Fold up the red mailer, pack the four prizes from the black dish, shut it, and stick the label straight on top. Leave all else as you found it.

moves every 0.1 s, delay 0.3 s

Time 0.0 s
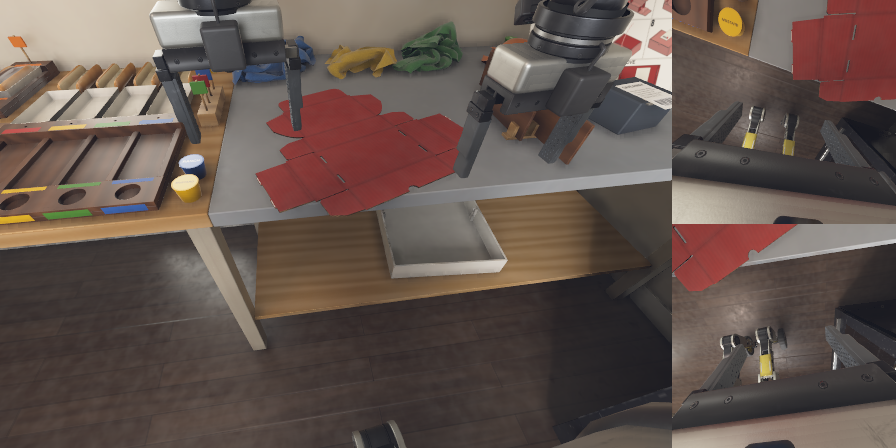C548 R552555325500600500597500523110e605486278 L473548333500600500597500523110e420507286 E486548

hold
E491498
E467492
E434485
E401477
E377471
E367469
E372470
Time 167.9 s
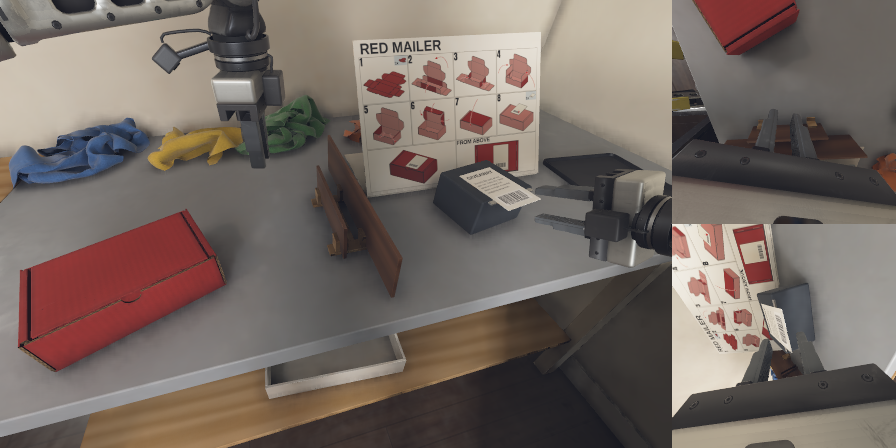C541 R580573346463543582518590461035e629530239 L472556351500600500503500600019e421506300 E502541

Re499500504
hold
R501508498
R502500497
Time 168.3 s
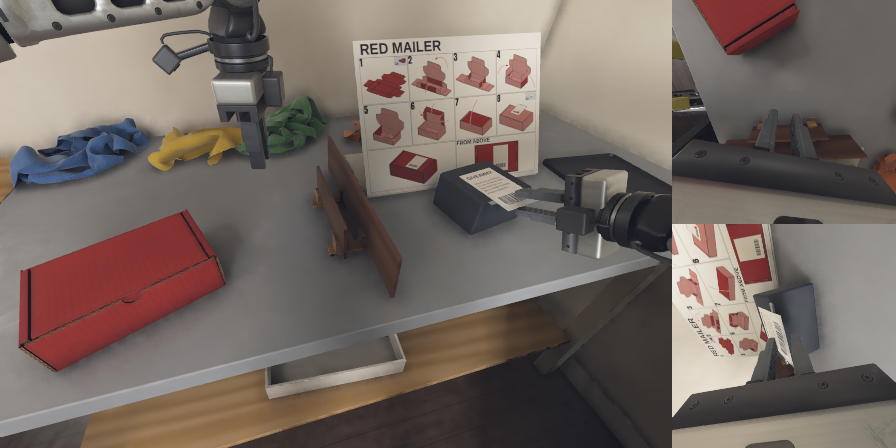C541 R578573351462541583517591462002e628529244 L472555351500600500503500600019e421506300 E502541

R503490495
R506473488
R506459483
R499453486500501500500
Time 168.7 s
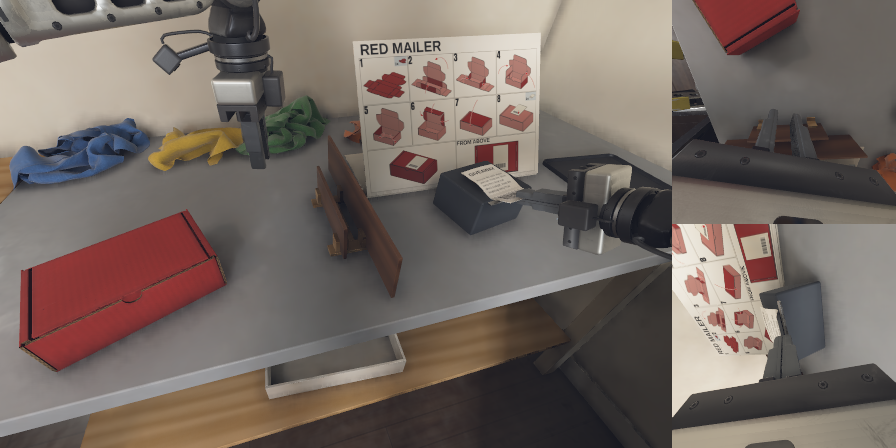C541 R578572351463542583517591462000e628529242 L472556351500600500503500600019e421506300 E502541

R488453495500503500500
R472457511500506500500
R459463523500508500500
R450469525500509500500
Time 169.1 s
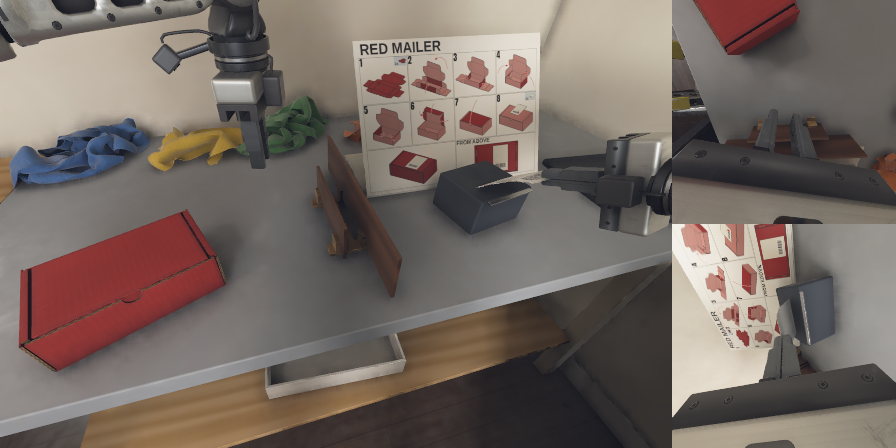C541 R578554345464542583517591461000e629528235 L472555351500600500503500600019e421506300 E502541

R446473520500510500500
R442477512500510500500
R439483505500511501500
R439492496501511501500e456475550
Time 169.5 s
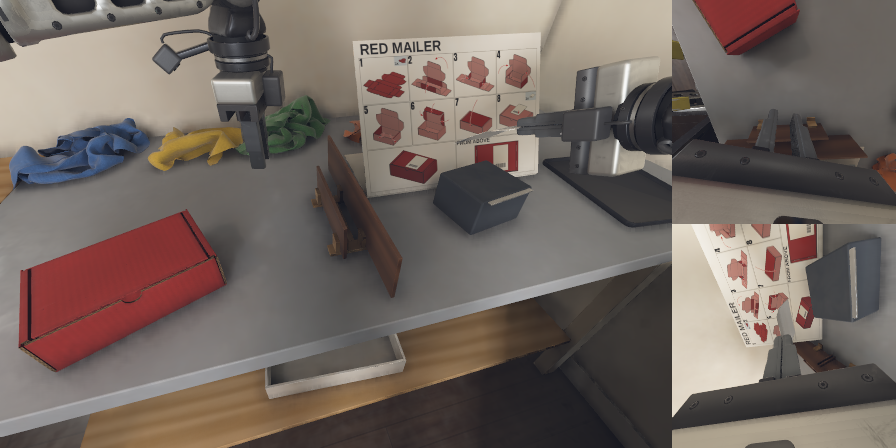C541 R561539354474543587513590459000e622516256 L472556351500600500503500600019e421506300 E502541

R439500487501511500500e450476546
R443508477500511500500e445476540
R447515470500511500500e440481536
R455520466500510500500e440490531
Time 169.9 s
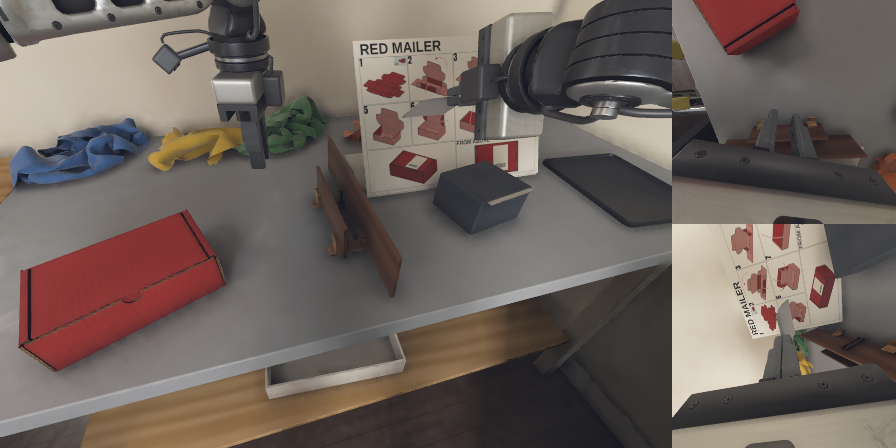C541 R535534355488542590506591458000e604506278 L472556351500600500503500600019e421506300 E502541

R462522467500508500500e445495524
R478515479500505500500e465499514
R493506492
hold
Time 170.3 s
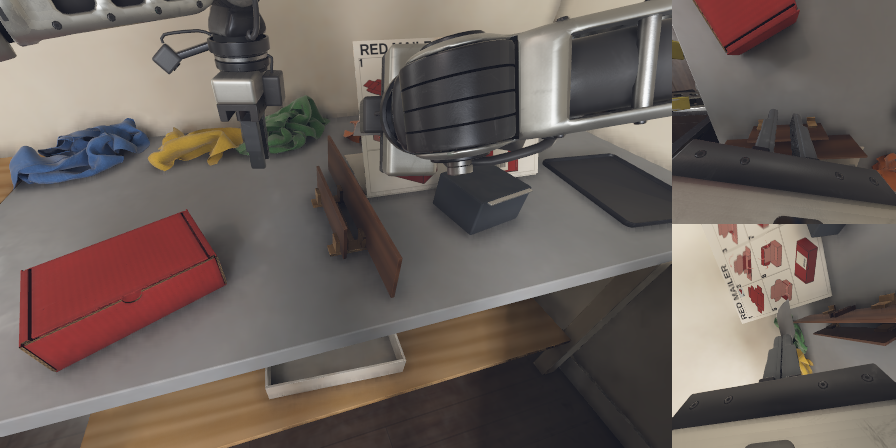C541 R513540342501542591499591458000e580500292 L472556351500600500503500600019e421506300 E502541

hold
hold
B500500501
B500500507
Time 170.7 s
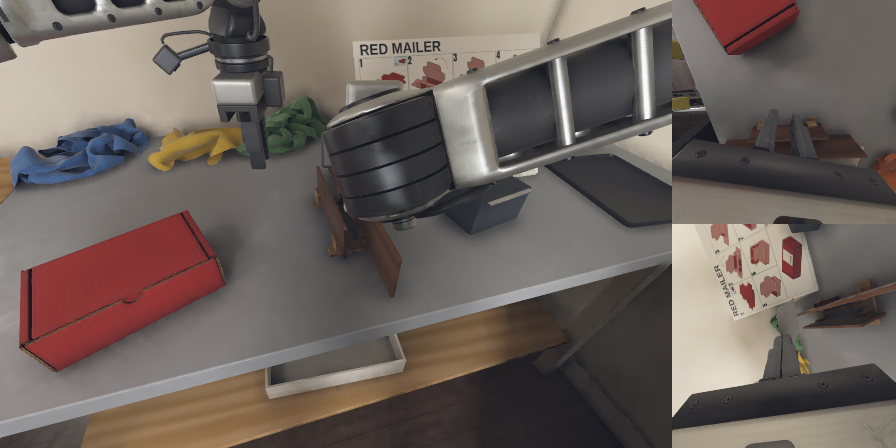C541 R509543339504542591498591458000e576501293 L472556351500600500503500600019e421506300 E502541

B500500518
B500500531
R498500500 L499500500 B500500543
B500500554
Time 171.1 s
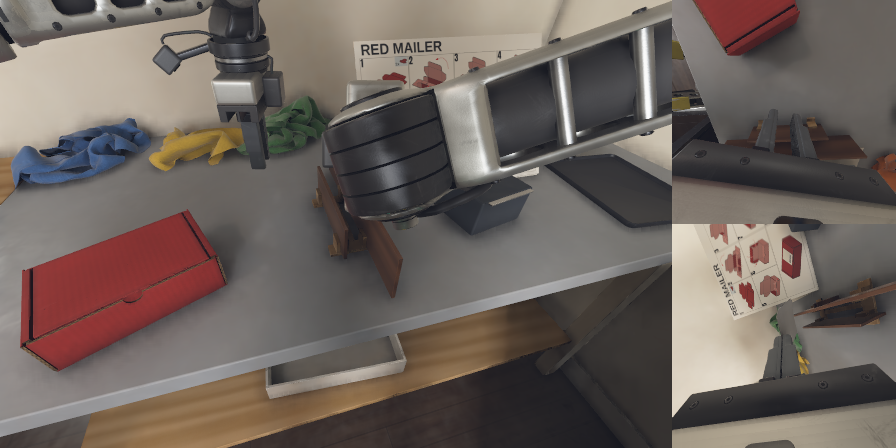C541 R509543339504542591498591458000e576501294 L472556351500600500503500600019e420506299 E502541

L499500500 B500500562
L499500500 B500500569
B500500574
R499500500 L499500499 B500500577
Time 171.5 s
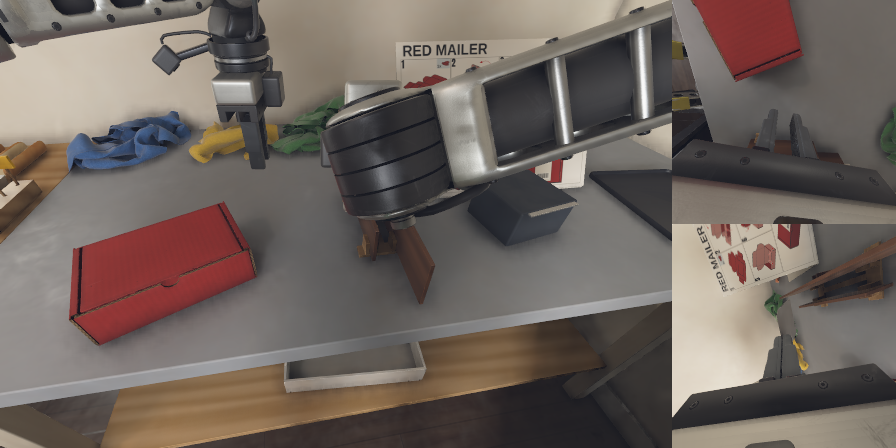C541 R509543339504542591498591458000e574501295 L472556351500600500503500600019e419506298 E502541

B500500577
B500500575
B500500570
B500500563
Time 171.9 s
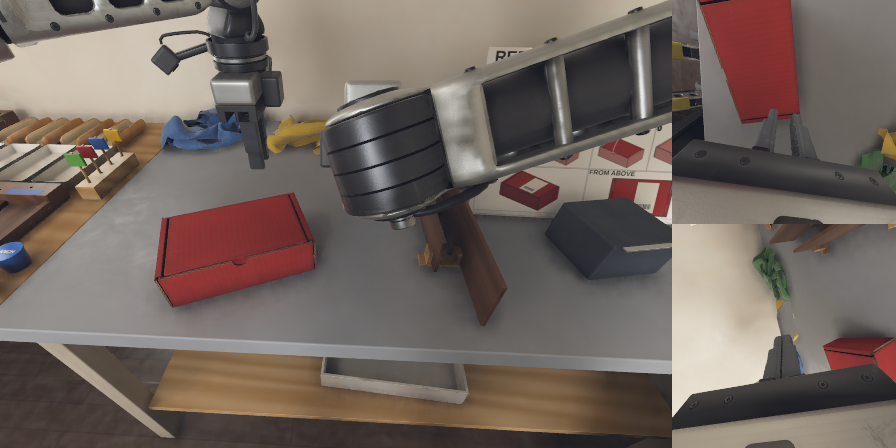C541 R509543339504542591498591458000e574501295 L472556351500600500503500600019e418506298 E502541

B500500555
R501500500 L501500500 B500500545
B500500533
B500500520
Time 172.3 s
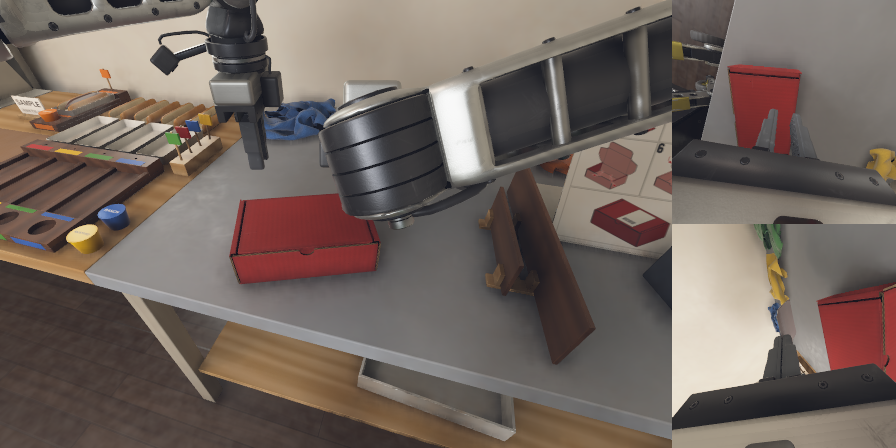C541 R509543339504542591498591458000e576501293 L472556351500600500503500600019e420506300 E502541

R501500500 L501500501
R502500500 L502500501
hold
hold
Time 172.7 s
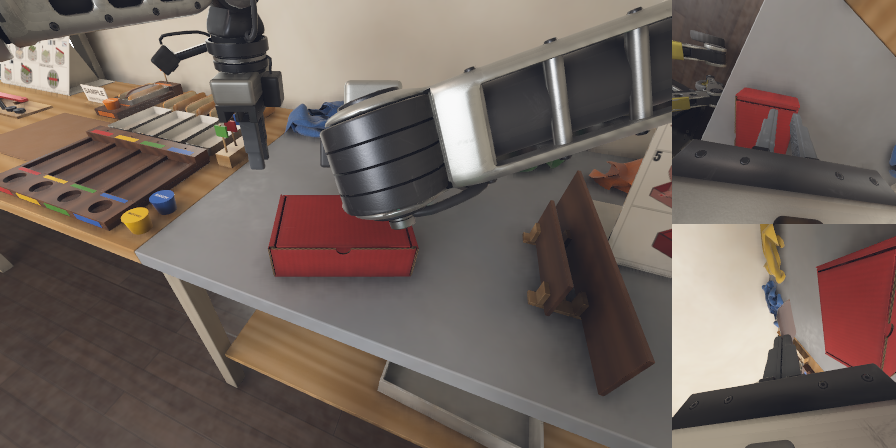C541 R509543339504542591498591458000e576501293 L472556351500600500503500600019e421506300 E502541

hold
R499511499 L503502501
R499522497500499500500 L505504501
R498527497 L506505502
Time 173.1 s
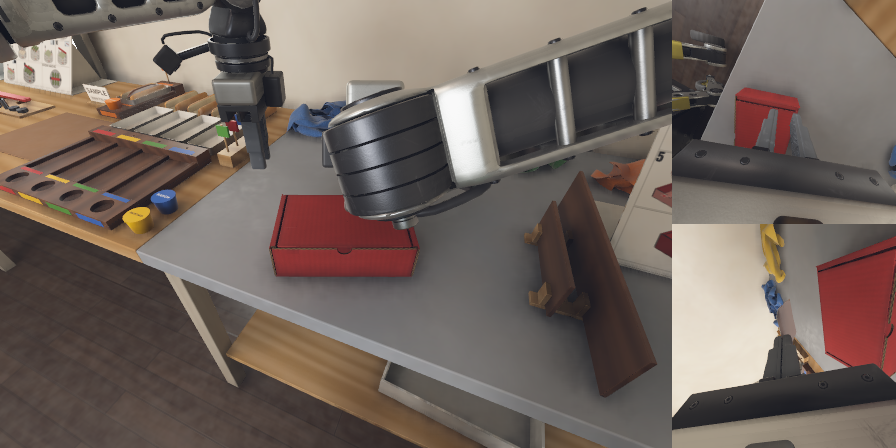C541 R509543339504542591498591458000e577501293 L472556351500600500503500600019e421507300 E502541

R498527497500499500500 L507505502
R498527497500499500500 L507505502500499500500
R499526497500499500500 L506505501
R499521497500499500500 L506505501
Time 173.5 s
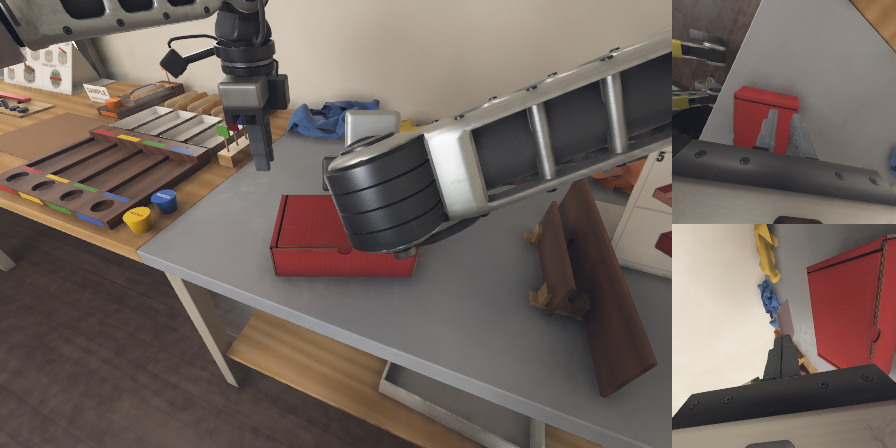C541 R509552338503542591499591458000e575506296 L474557351500600500503500600019e423507301 E502541

R499516496 L506505502
R500515494 L506505502
R500515493 L509505501
R500513494 L524509500
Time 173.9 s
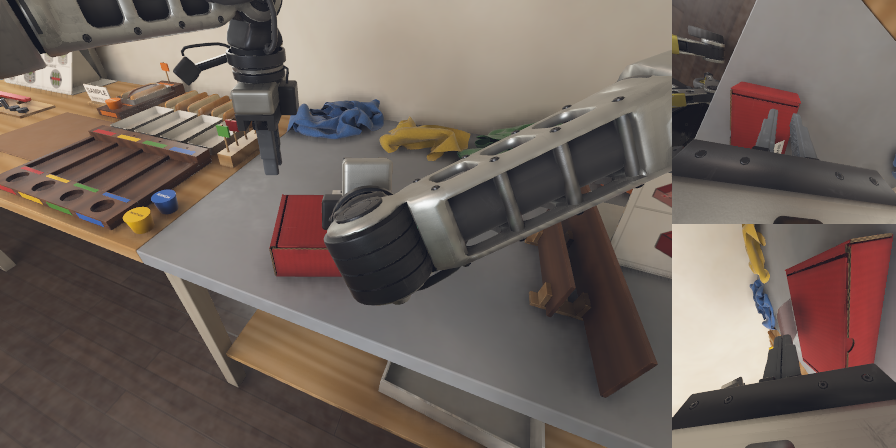C541 R508562336502542591499591458000e573511298 L477559352500600500502500600019e426508302 E502541

R500510496 L539513500
R501509497 L546516500
R500508497 L546517500500500500495
R499508498 L545518500
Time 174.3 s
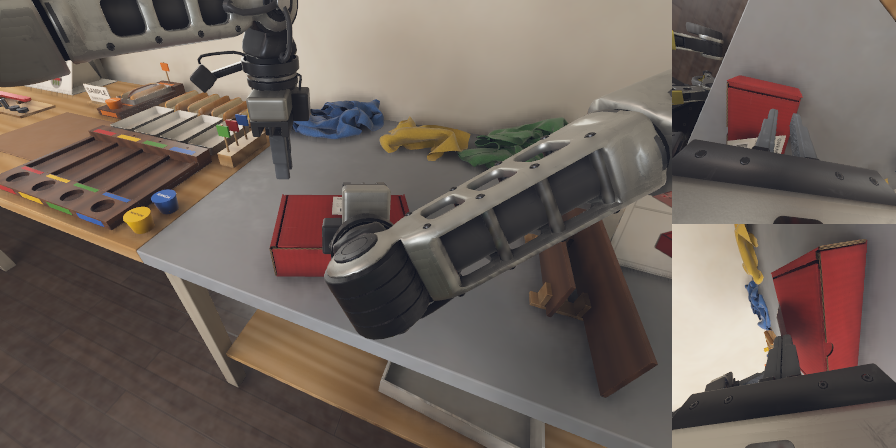C541 R508568334502542591500591458000e571515300 L485563352500600500502500600019e434510305 E502541

R500508498 L542517500
L527516500
L510515500
L500514500
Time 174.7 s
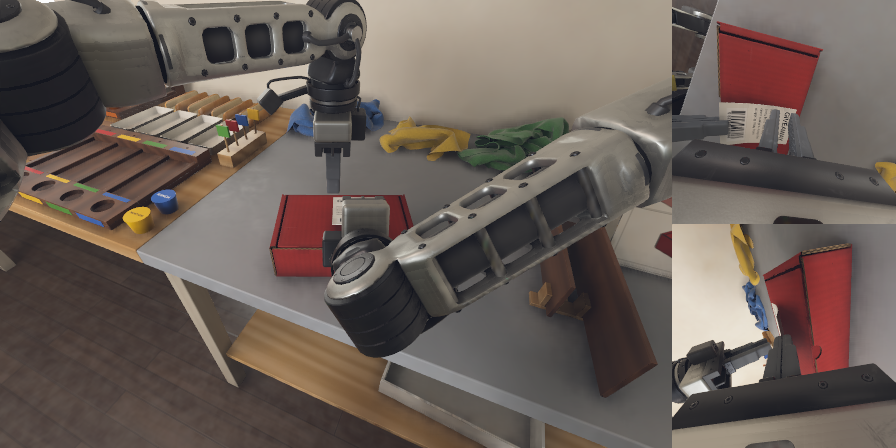C541 R508571333502542591499591458000e570517300 L504570352500600499502501600014e451515306 E502541

L499513500
L499508500
hold
hold
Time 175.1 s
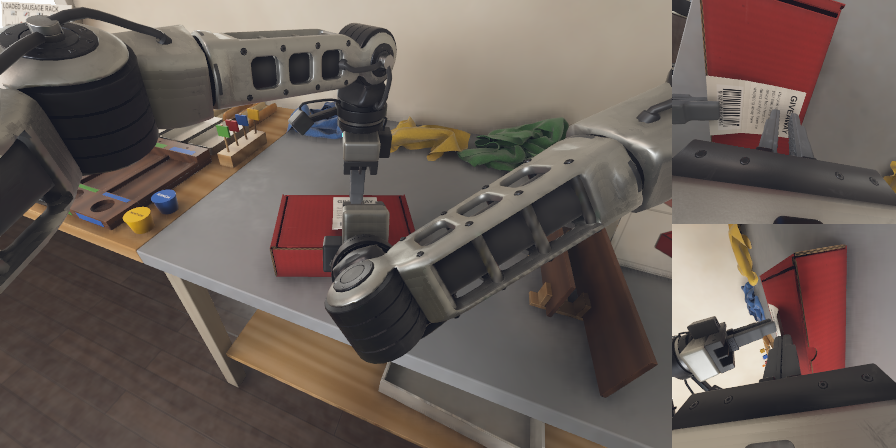C541 R508572333502542591499591458000e570517300 L509576352500600500502500600014e453518307 E502541

hold
R500500500500500500513
hold
hold
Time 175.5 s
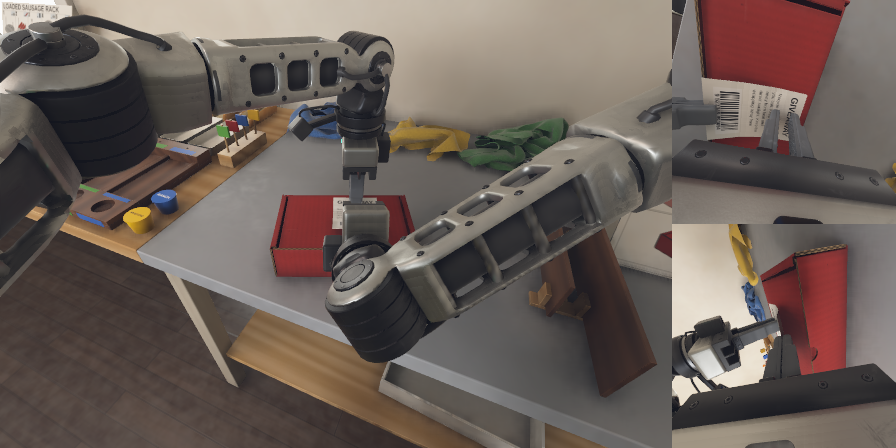C541 R508572333502542591499591458000e570517300 L509577352500600500502500600014e453519307 E502541

hold
R500500498e498495500
R500498493e493489499
R501496488499500500500e493484498
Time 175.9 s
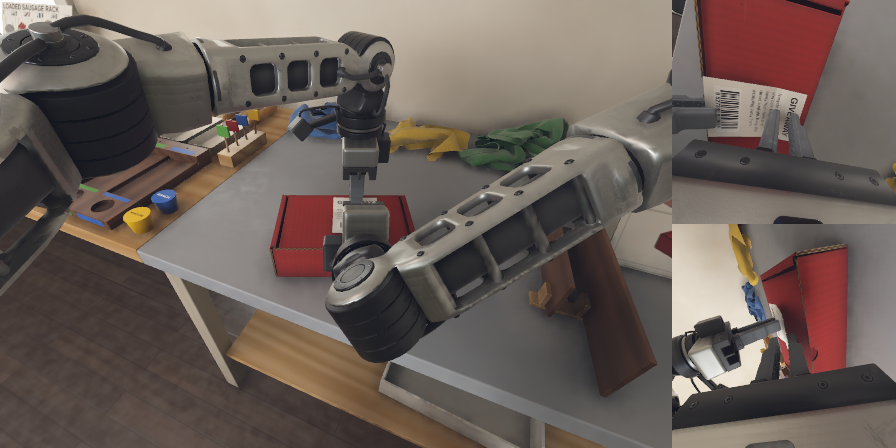C541 R508572333502542591499591458013e570517300 L509577352500600500502500600014e453519307 E502541

R508492486495500500500e506482494
R516488488490500500500
R524487492485501500500
R528489497483501500500 L499502500
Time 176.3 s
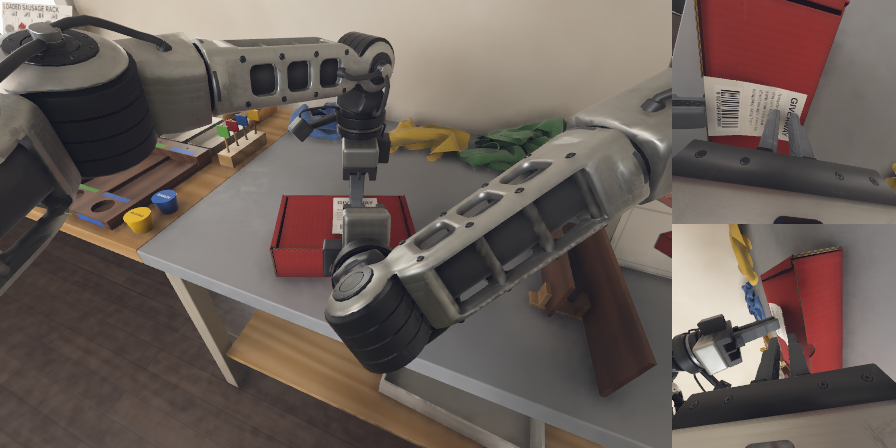C541 R509571329501543590499590457013e569512299 L509577352500600500502500600014e453519307 E502541

R533489502484500500500e552495476 L499498500
R536488505486500500500 L500493497
R538488506487500500500 L500493483
R537488506487500500500 L499497470
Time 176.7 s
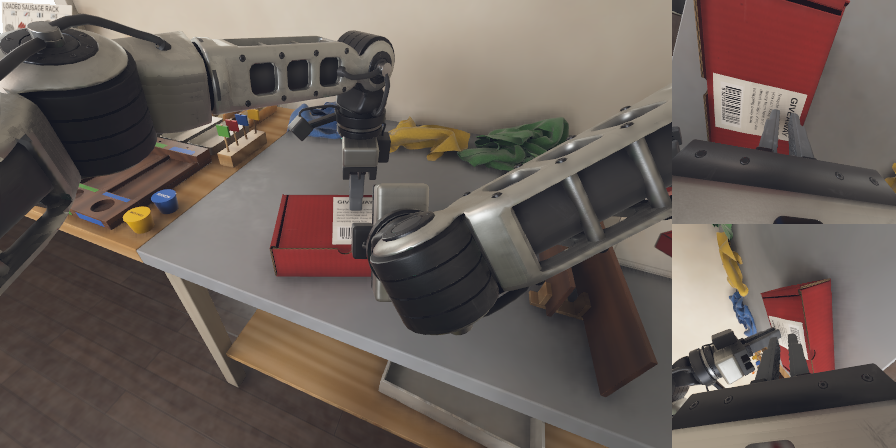C541 R519565326502561579499579439013e588506291 L509577352500600500502500600014e453518307 E502541

R537487506487500500500 L499505476
R538488506487500500500 L500509491
R538488506487500500500 L500508499
R535488505488500500500
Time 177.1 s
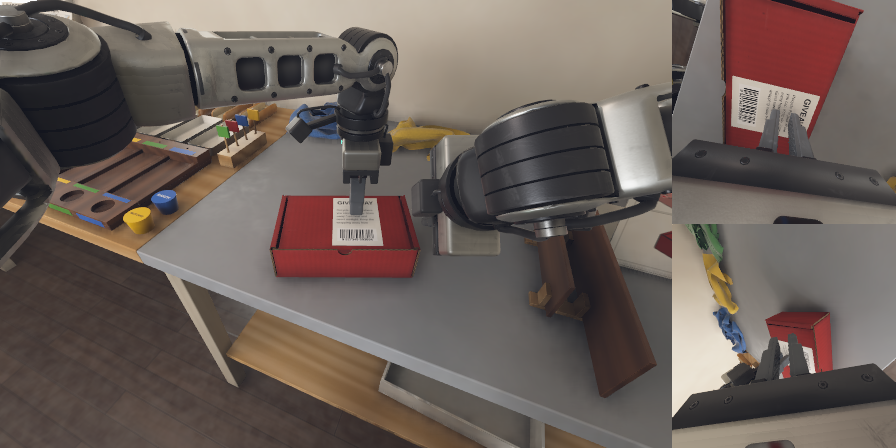C541 R535560328501576565499565424013e606506277 L508575344500600500502500600014e447516307 E502541

R522492503492500500500 L500497500
R508498502 L500492497
L500492482
L499497469e485488497
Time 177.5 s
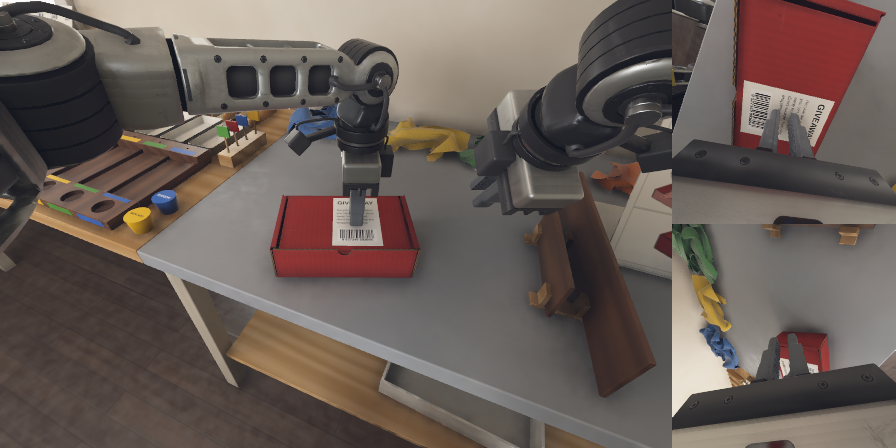C541 R550555330500586551498551414013e614508268 L508577343500600500502500600014e446516307 E502541

L499505476
L500511491
L501510499
hold
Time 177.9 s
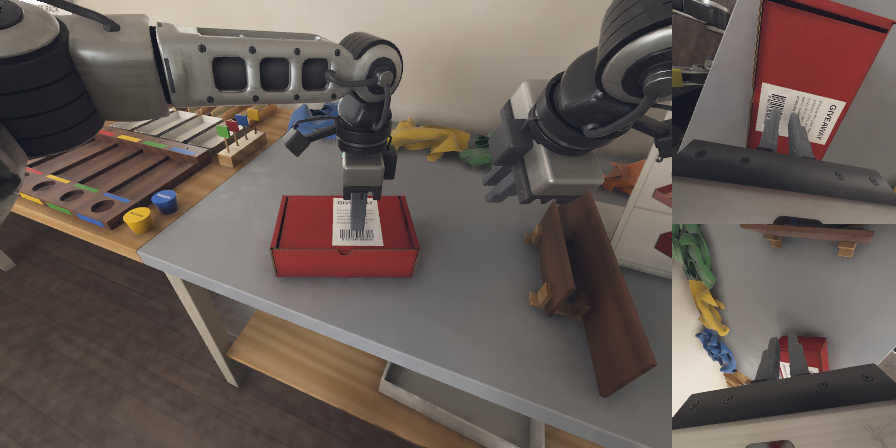C541 R551555331501587550498550413013e614508268 L508575335500600500502500600014e442513306 E502541

hold
hold
hold
hold
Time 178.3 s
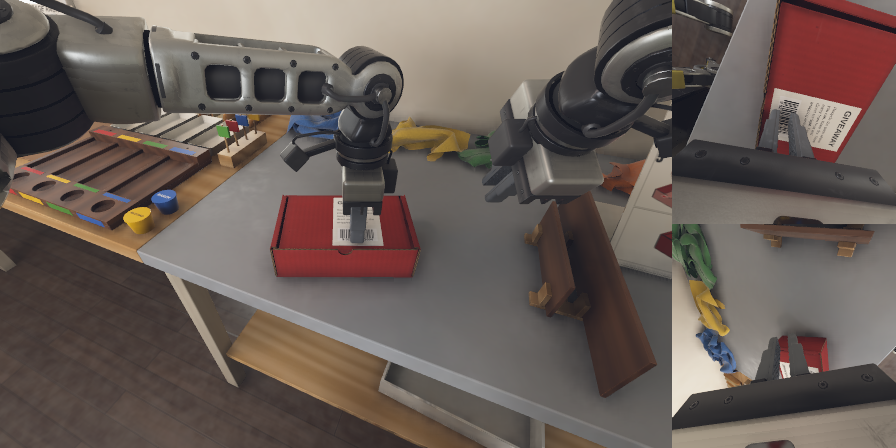C541 R551555331501587550498550413013e614508268 L508578334500600500502500600014e442514306 E502541

R501501501
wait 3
R501500500500500500509 L494483500501500500504
R501500500500500500519 L485466499503500500514
L469464498507500499500
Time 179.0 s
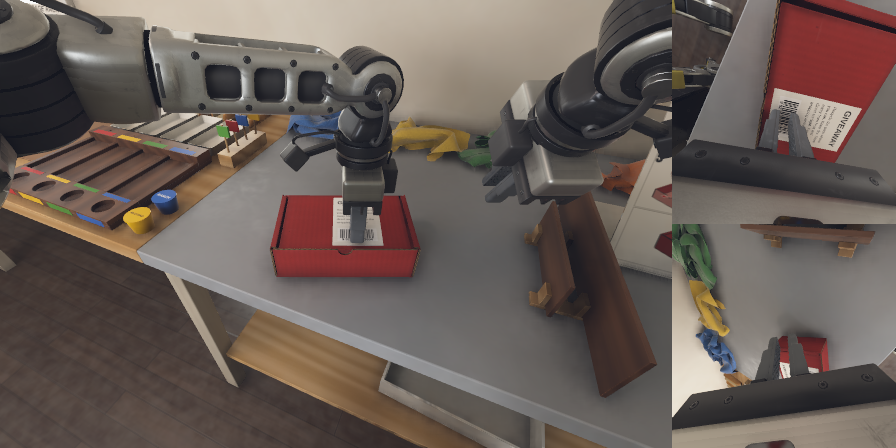C541 R551555331501587550498550413013e614508268 L508578334500600500502500600014e442514306 E502541

R499499500500500500509 L456476497509500499511
L449482497510500500500
R500500500500500500510 L449483496511500501511
L449482496511500501500
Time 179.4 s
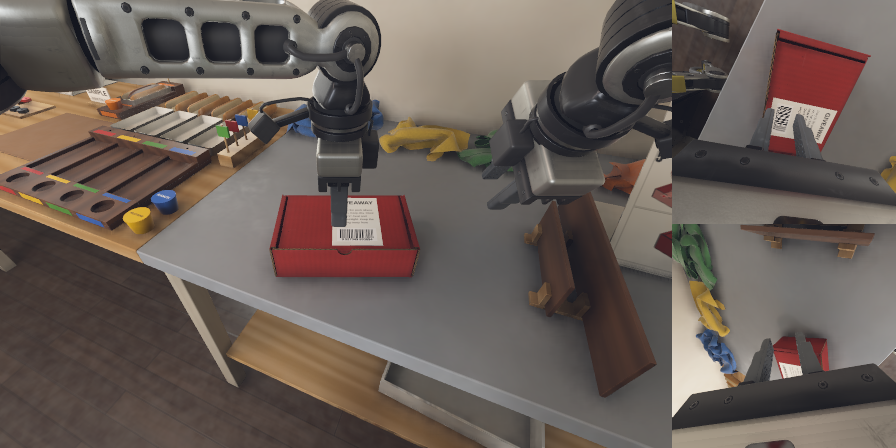C541 R551555331501587550498550413041e614508268 L499566333500600507502493600039e434507304 E502541

R500500500500500499509 L449482497510500500510e451494470
L449483497510500500500e454497467
R500500500500500500500e499496499 L453484497510500500500
L471490498
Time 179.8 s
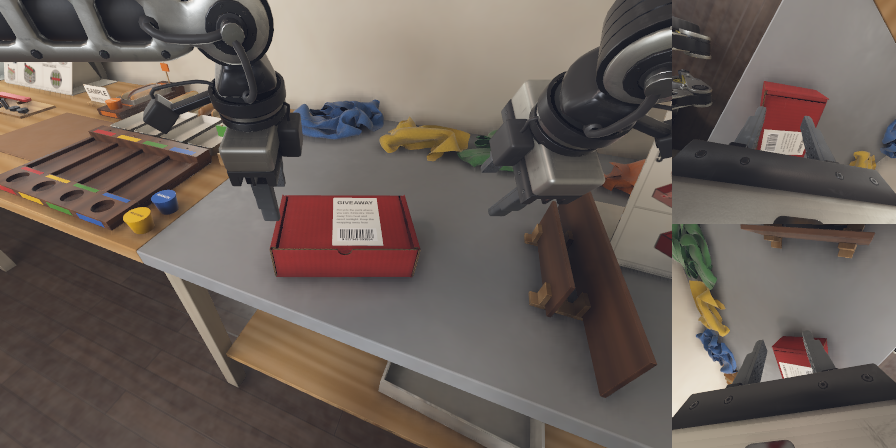C541 R551555331501587550498550413060e614508268 L474557332501597525502475597060e407502291 E502541

L490496499502500501500
hold
hold
hold
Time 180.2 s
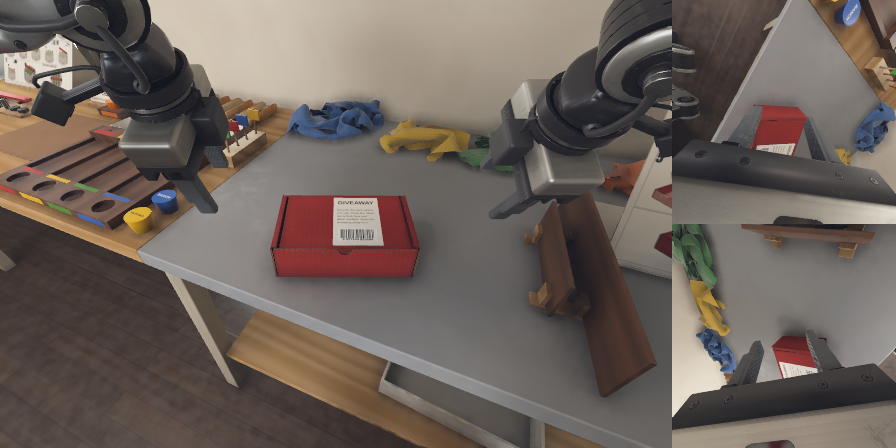C541 R551555331501587550499550413060e614507268 L461553331501594534502466594060e395503282 E502541

hold
hold
hold
hold
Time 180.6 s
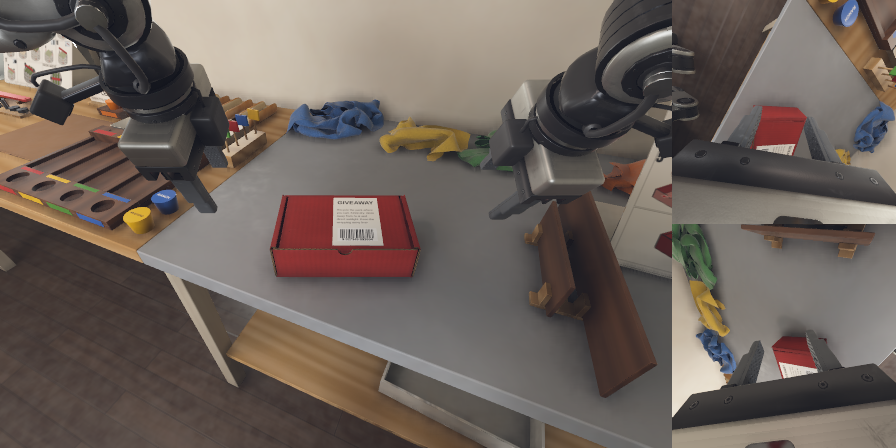C541 R551555331501587550498550413060e614507268 L461553331501594535502465594060e395503283 E502541

hold
hold
hold
hold
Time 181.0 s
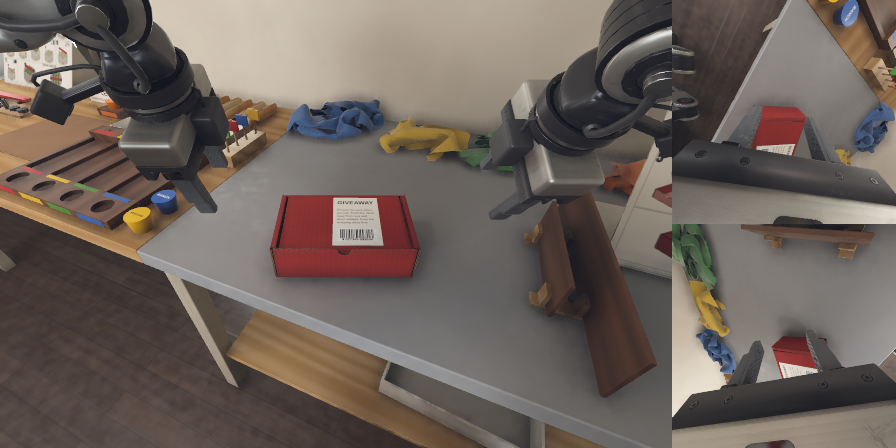C541 R551555331501587550498550413060e614507268 L461553331500594534502466594060e395503283 E502541

done
